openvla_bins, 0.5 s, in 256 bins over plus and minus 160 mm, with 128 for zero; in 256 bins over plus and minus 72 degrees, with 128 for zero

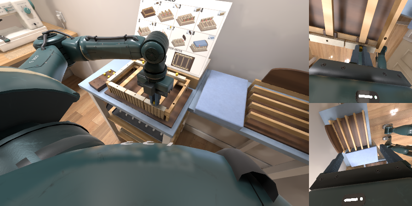R 490 -114 232, 0 62 78, -52 67 -53, 110. L 2 -7 467, 0 63 78, 86 40 -32, 10. Base. Head 31 52. Camera 461, 0 -62 -78

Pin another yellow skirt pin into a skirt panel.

128 128 128 128 128 128 255 128 131 130 128 128 128 0 128 128 128 128 128
